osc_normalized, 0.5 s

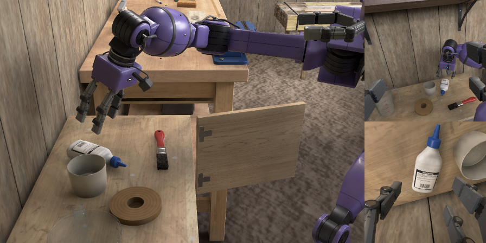R 705 -545 936, 23 -29 -93, 95 26 15, 81. L 556 -104 1238, 54 -84 -7, -83 -55 10, 128. Camera 1225 250 1423, -63 -61 -48, -70 72 0

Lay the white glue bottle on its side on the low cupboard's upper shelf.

[0.030, -0.044, -0.127, 0.001, 0.006, 0.004, -0.26, 0.000, 0.000, 0.000, 0.000, 0.000, 0.000, -1.00]
